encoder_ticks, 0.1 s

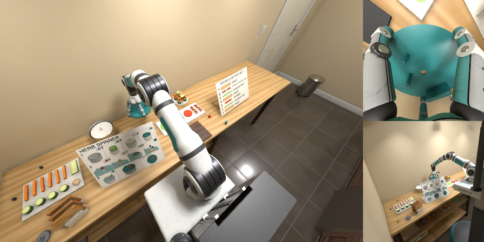R joints 0 56 63 0 60 -72, 753 3 1017, 2 0 -100, 31 95 1, 158, tips 0 -96 143, 91 -30 143, 56 77 143, -57 77 143, -92 -30 142. Torso joints 800. Base. Camera 5 143 1740, 50 -36 -79, -59 -81 0
2047,2682,2770,2049,2726,1228,158,0,-96,143,91,-30,143,56,77,143,-57,77,143,-92,-30,142,800,0,0,2048

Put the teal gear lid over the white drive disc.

2046,2682,2770,2049,2726,1228,158,0,-82,148,64,-20,152,40,56,151,-41,56,150,-68,-20,150,800,0,5,2048
